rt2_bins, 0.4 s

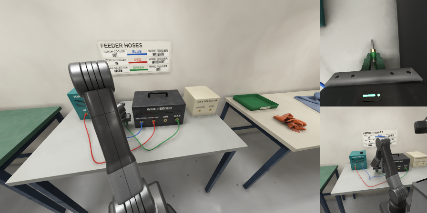R 612 -29 15, 41 -11 -91, -27 -96 0, 15. Base. Camera -87 -34 600, 77 -32 -55, -39 -92 0

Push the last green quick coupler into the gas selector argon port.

0 128 128 137 128 128 128 255 128 128 128
